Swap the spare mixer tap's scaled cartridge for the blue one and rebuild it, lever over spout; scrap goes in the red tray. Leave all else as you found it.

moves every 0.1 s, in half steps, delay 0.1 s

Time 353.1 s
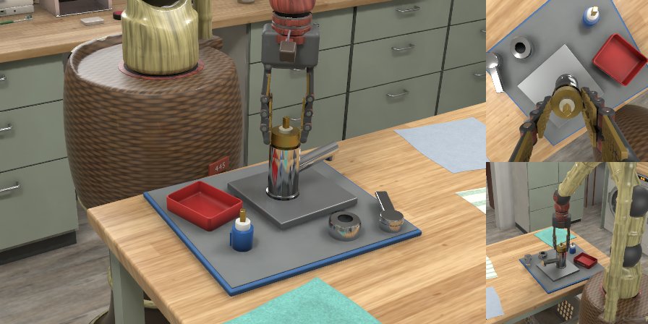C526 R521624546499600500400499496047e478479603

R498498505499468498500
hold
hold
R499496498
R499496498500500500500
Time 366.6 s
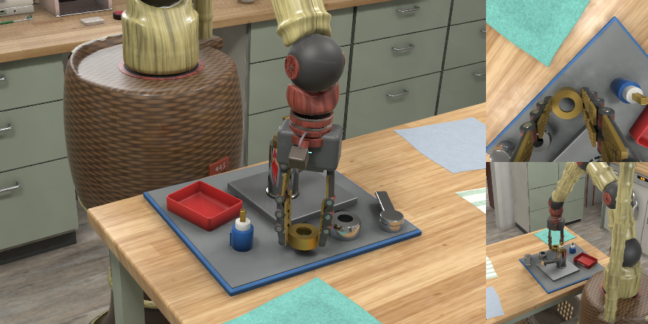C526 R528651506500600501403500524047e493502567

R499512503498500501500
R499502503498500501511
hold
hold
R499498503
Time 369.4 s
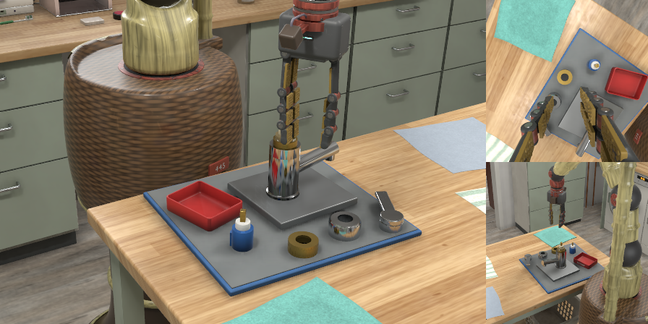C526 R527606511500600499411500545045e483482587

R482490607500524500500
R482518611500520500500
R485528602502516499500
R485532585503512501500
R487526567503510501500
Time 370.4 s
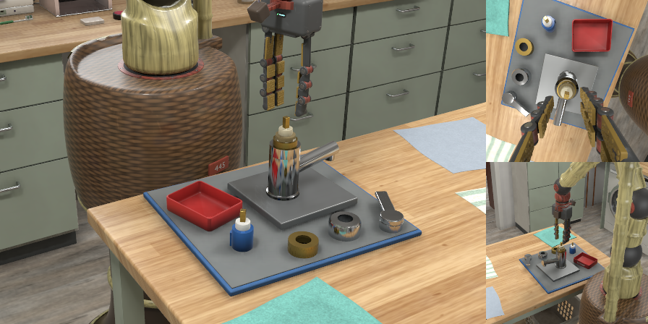C526 R521611547500600499423501564045e472475611

hold
hold
hold
R497498499
hold
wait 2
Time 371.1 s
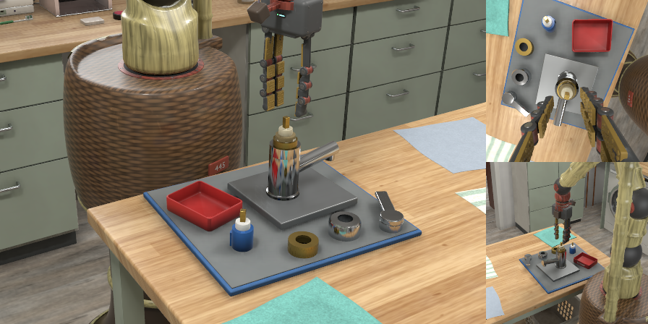C526 R521611546500600500423500564045e473475611

R496512501
R497526503500500500491
R499536503
R500536500500500500468
R498528501
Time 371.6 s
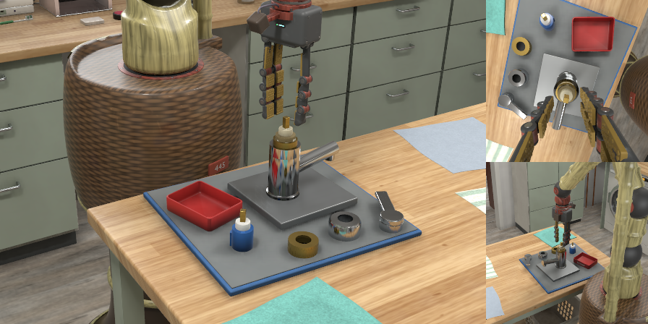C526 R521616547500600500423500564045e475476608

R496518501
hold
hold
hold
R498498501500500500490
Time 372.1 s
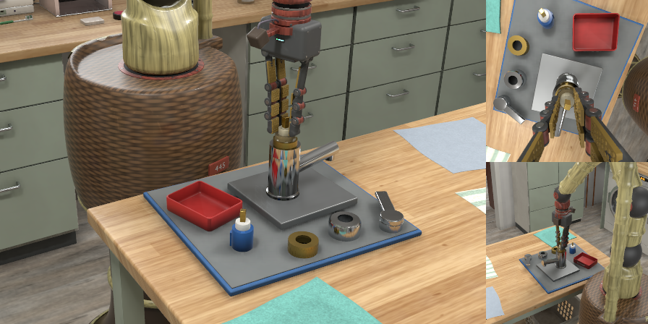C526 R521621546500600500423500564022e476477606

R498498501500500500490
hold
hold
hold
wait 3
R498482501
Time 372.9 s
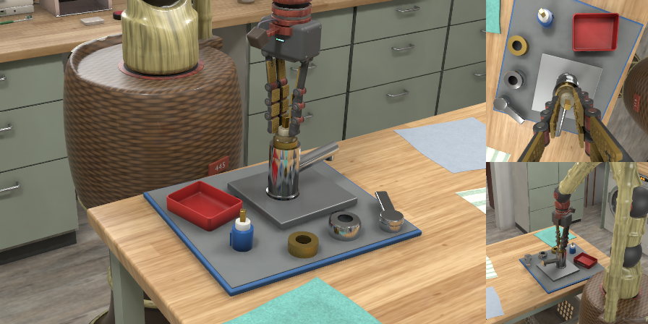C526 R521621546500600500423500564021e476477606

R498464501
R498450501
R496444501
R496432501
R491434499500504500500
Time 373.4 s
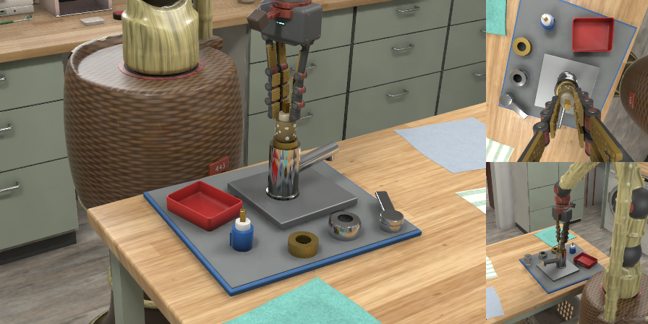C526 R521612546500600500423500564021e473475610

R471460492501510502500
R448494481503518501500
R421516472502526499500
R404532465500532500500
R396544466499534503500
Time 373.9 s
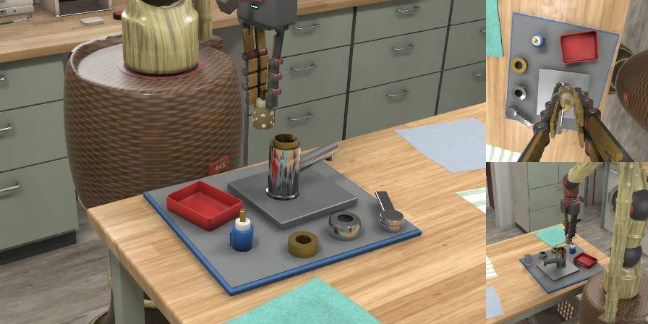C526 R509608542501600501434500575021e468473613

R401556469499534503500
R418572475499528503500
R437580481499520503500
R462576489497512503500
R479564495496508501500
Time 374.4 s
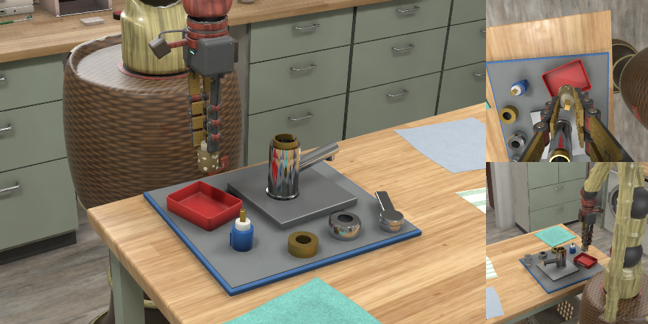C526 R488625534501600501455499589021e467477602

R490546502
R495530504
R499512503
hold
hold
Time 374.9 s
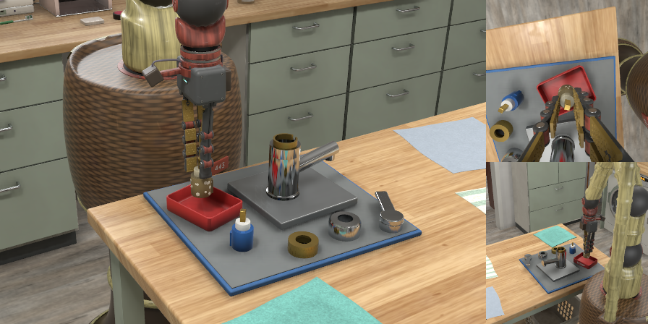C526 R486635534500600500457500590021e468482594

hold
hold
hold
R501498504
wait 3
R498518501
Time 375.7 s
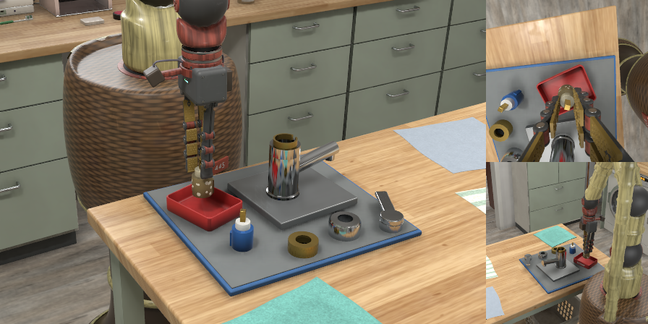C526 R486635534500600500457500590021e468482594

R498538501
R500542500
R500528500500500500500
R500514504
R498502505500500500511
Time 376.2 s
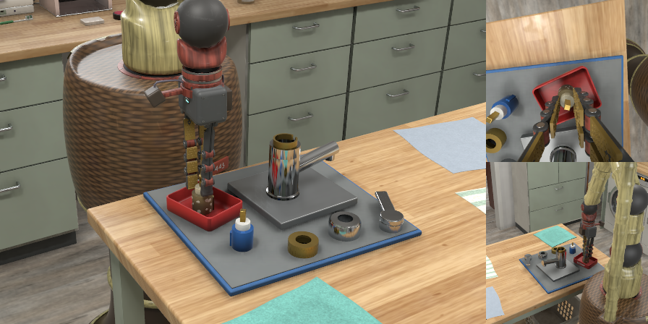C526 R486644534500600500457500590021e470486588

R500498504
hold
hold
hold
hold
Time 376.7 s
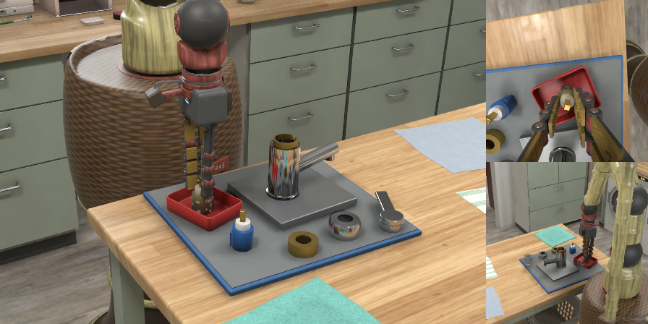C526 R486644534500600500457499590028e470486587

hold
hold
R499496503
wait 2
R499474503
R501450502500502500512
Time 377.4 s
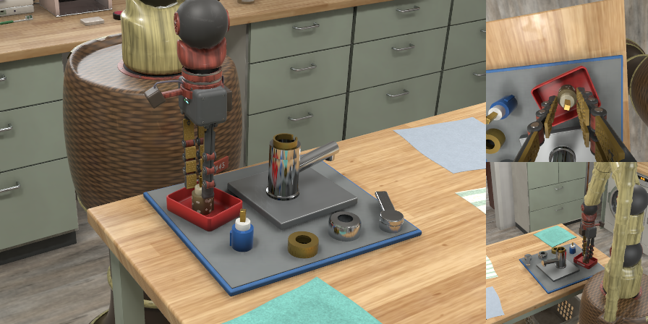C526 R486643534500600501457499590033e470486587

R503426497500514500500
R510420486500530500500
R530430455500546500500
R551454425500556500500
R562484409500556500500
